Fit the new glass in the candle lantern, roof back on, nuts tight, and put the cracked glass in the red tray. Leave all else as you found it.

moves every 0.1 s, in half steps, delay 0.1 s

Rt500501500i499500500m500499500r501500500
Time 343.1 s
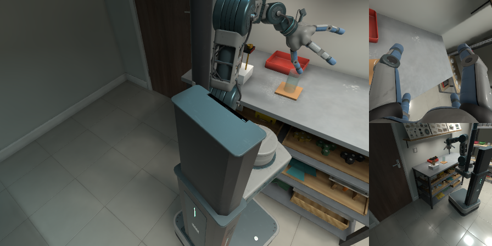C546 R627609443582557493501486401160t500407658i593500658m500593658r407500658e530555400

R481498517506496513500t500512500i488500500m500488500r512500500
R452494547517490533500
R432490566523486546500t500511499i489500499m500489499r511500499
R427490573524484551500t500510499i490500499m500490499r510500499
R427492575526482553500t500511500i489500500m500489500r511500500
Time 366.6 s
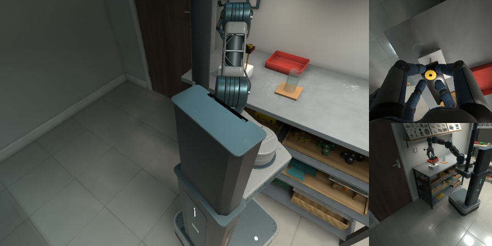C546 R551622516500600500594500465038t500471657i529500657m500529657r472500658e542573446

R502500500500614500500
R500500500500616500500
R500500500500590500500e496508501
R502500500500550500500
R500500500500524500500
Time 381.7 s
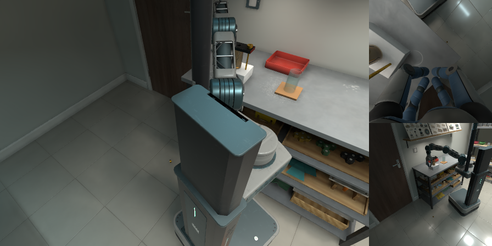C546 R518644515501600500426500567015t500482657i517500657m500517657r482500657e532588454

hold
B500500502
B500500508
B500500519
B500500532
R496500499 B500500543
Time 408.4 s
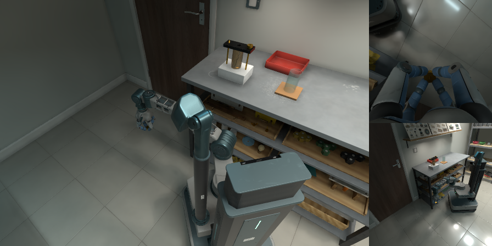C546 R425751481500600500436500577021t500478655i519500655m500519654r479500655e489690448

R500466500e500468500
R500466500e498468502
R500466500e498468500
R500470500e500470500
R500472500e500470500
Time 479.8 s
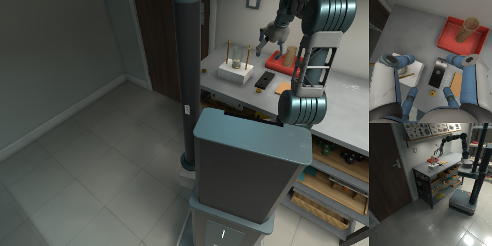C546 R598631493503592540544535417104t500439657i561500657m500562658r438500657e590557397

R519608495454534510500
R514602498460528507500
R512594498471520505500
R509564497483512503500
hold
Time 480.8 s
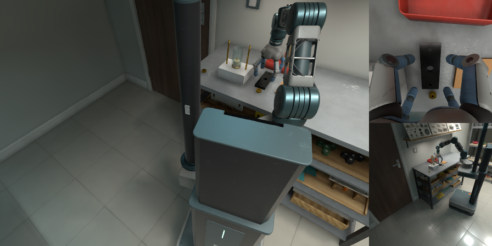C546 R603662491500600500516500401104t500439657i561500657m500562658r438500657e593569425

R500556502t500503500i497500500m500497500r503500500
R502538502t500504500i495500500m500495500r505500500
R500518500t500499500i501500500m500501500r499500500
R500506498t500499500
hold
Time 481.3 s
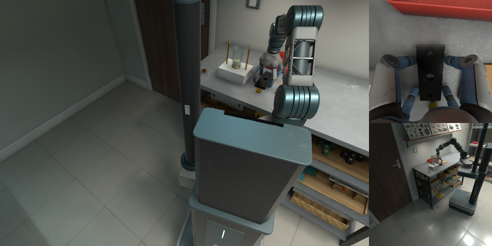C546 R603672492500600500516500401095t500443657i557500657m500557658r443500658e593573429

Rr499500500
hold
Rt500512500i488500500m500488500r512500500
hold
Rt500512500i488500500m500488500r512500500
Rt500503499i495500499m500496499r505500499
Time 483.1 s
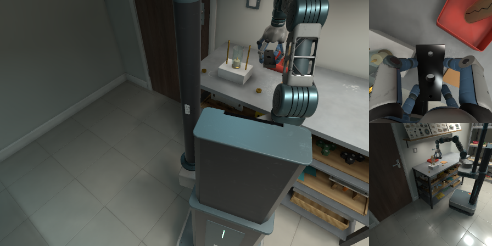C546 R599637493500600501561500420081t500450657i550500657m500550657r450500657e590564421

R461410516500446500500e486506522
R446432521500446500500e481510529
R426456530498446500500
R408478539498448500500
R398492542500448500500
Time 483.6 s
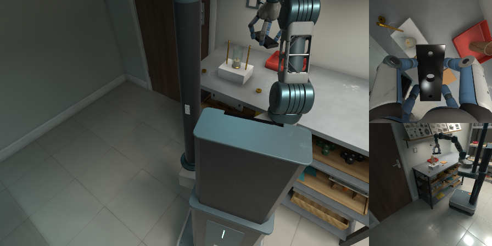C546 R587616498500600500591500459081t500450657i550500657m500550657r450500657e585565427

R393498543500448500500
R411510536500448500500
R443532523500448500500e476518522
R476534508500458500500e495514505
R496518501e500506498
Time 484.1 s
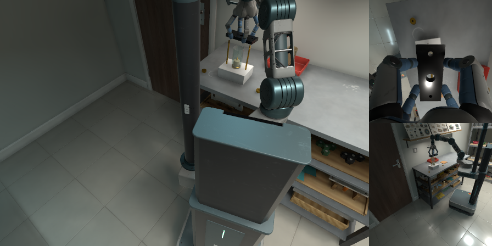C546 R564618507501600500600499506081t500450657i550500657m500550657r450500657e574569438

Re498498498
hold
R500498498502500502500
hold
R500496500500500500500
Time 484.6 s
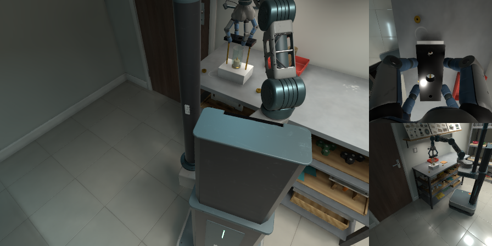C546 R563620507500600500599500515081t500450657i550500657m500550657r450500657e573569437

hold
R502498500
hold
R498502498
R498508498
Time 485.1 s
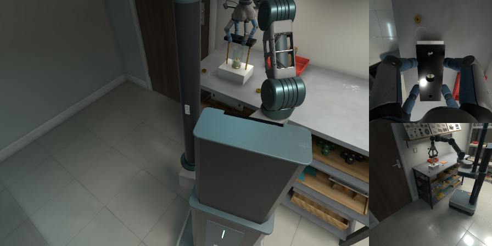C546 R563620507500600500599500515081t500450657i550500657m500550657r450500657e573569437

R500512498
R500514498i469499490m501470491r530499491
R500516500i469499490m501470491r530499491
R500516500i469499490m501470491r530499491
R500512500i469499490m501470491r530499491
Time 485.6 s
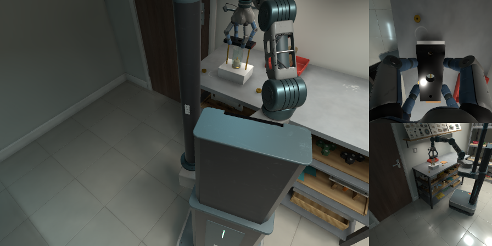C546 R563624507500600500599500515081t500450657i550500657m500550657r450500657e574569437

R500508500i469499490m501470491r530499491
Ri469499490m501470491r530499491
Ri469499490m502470491r530499491
Ri469499490m502470491r530499491
Ri469499490m502470491r530499491
Ri469499490m502470491r530499491
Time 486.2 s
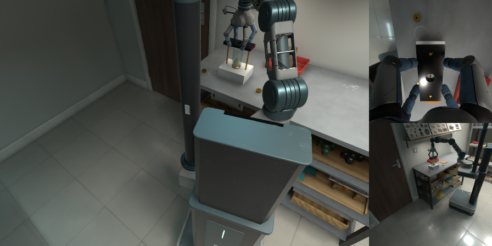C546 R563626507500600500599500515081t500450657i550500657m500550657r450500657e574570436

Ri469499490m502470491r530499491
R500498498i469499490m502470491r530499491
R500500498i469499490m502470491r530499491
R500502498i469499490m502470491r530499491
R500506500i469499490m502470491r530499491
R500510500i469498490m502470491r530498491
R500512500i469498490m502470491r530498491
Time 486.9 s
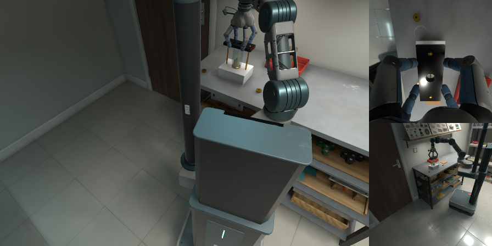C546 R563627507500600500599500515081t500450657i550500657m500550657r450500657e574570436

R500510500i469498490m502470491r530498491
R500506500i469498490m502470491r530498491
Ri469498490m502470491r530498491
R500500498i469498490m502470491r530498491
Ri469498490m502470491r530498491e496516501
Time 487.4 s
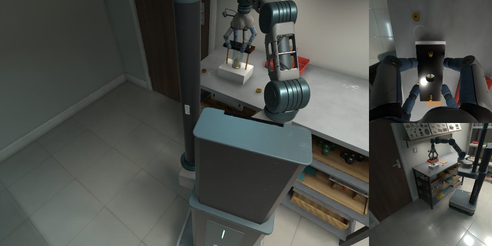C546 R563629507500600500599500515081t500450657i550500657m500550657r450500657e575571436

Ri469498490m502470491r530498491e495516503
Ri469498490m502470491r530498491
Ri469498490m502470491r530498491
R500502500t500514497i476499494m502477494r523499494
Rt500505500i492499499m501492499r508499499
Rt500499500i501500500m500501500r499500500
Rt500497500i503500500m500503500r497500500
Rt500495500i505500500m500505500r495500500
Rt500493500i507500500m500508500r493500500
Rt500493500i507500500m500507500r493500500
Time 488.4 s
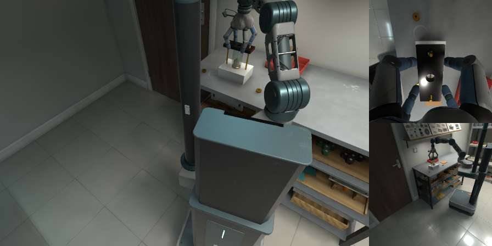C546 R563629507500600500599500515088t500447657i553500657m500553657r447500657e575571436

Rt500496500i504500500m500504500r496500500
R500496500t500499500i501500500m500501500r499500500
R500478500
R500460500m500499500
R500450500
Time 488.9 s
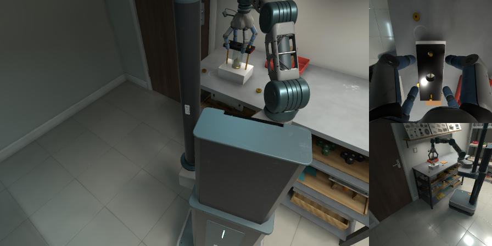C546 R563628507500600500599500515099t500441657i559500657m500559657r441500657e575571436

R500454500
R500472500
R500490500
hold
hold
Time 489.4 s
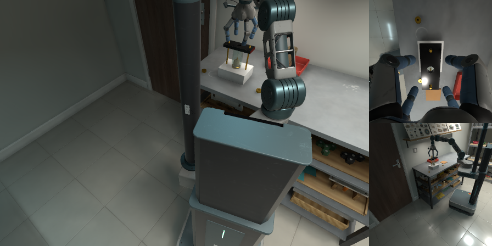C546 R563619507500600500599500515099t500441657i559500657m500559657r441500657e573569437

R514484480500470500500t500512500i488500500m500488500r512500500
R530470454500442500500
R549474423500430500500t500512500i488500500m500488500r512500500
R563490403500428500500t500512500i488500500m500488500r512500500
R566502398500428500500t500511500i488500500m500488500r512500500
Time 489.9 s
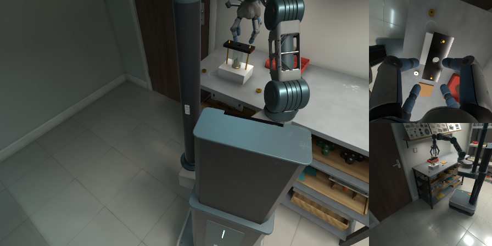C546 R569615498500600500588500547077t500452657i549500657m500548658r452500657e578565428

R564512399498430500500t500511500i488500500m500488500r512500500
R553534416498430500500t500511500i488500500m500488500r512500500e525476411
R542562434498428500500t500503500i495500499m500495499r505500499
R526588456498428500500t500509497i486500495m500485495r514500495
R519608471498430500500t500503500i495500499m500495499r505500499
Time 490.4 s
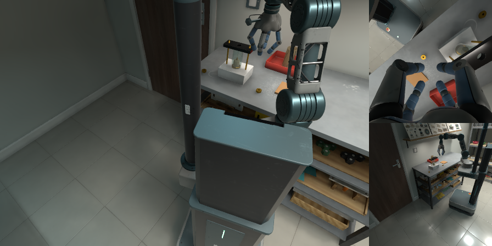C546 R584622475500600501541499591045t500468657i533500657m500532658r468500657e587558403

R515620480500430500500t500510497i486500495m500486495r514500495
R511624484500428500500t500499501i501500501m500501501r499500501
R511626484500428500500t500507497i490500496m500489496r510500496
R511618486500434500500t500496503i507500504m500508504r493500504
R506574491502458500500t500497502m500507503
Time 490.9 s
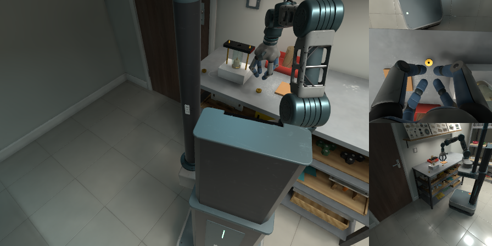C546 R588653469500600499477501597029t500474655i523500654m500522654r477500654e589561403

R501526496
hold
R500498500t500499500i502500500r498500500
hold
hold
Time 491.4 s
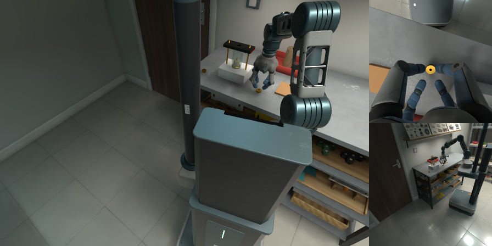C546 R588662468500600500460500591039t500471657i529500658m500529657r471500658e589563405

R500524500
R500548500
R500550502
R500534500
R500518500e501514504
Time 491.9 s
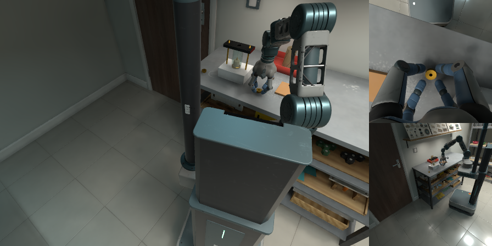C546 R588671468500600500460500592039t500471657i530500657m500529657r471500657e589565408

hold
hold
hold
Rt500506500i495500500m500495500r505500500
Rt500512500i488500500m500489500r511500500
Rt500512500m500488500r511500500
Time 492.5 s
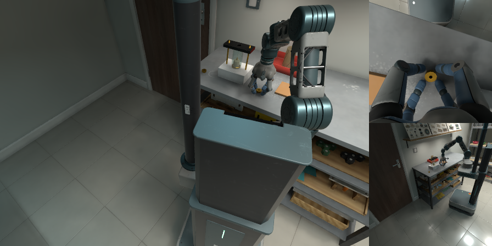C546 R588672468500600500460500592038t500472657i529500657m500528657r471500657e589566408

Rt500503499i496500499m500496499r504500499
Rt500507496i489500494m500488494r511500495
Rt500513492i480500488m500479488r519500489
R500496500500492500500t500514492i478500487m500477487r521500488
R500476500500458500500t500511494i482500491m500482490r516500491
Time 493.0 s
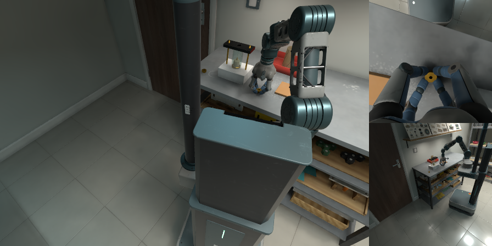C546 R588672468500600500460500592022t500480657i521500657m500521657r480500657e589566408

R497452504500420500500t500508496i486500493m500485492r512500493
R494420511500400500500t500509496i485500493m500484492r513500493
R493394519500394500500t500511495i483500491m500482490r516500492
R492378521500394500500t500512494i481500489m500479488r518500490
R490376523500396500500t500513494i479500489m500478488r519500490
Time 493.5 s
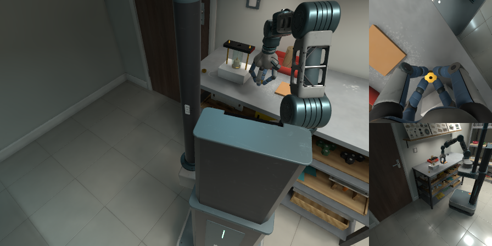C546 R588656470500600500411499546021t500480656i521500656m500521657r480500656e589562404

R488374524498396498500
R487378526498394498500i480500489m500479488
R484392536498394500500
R477412551500396500500e491514553
R470446572500400500500e489522577
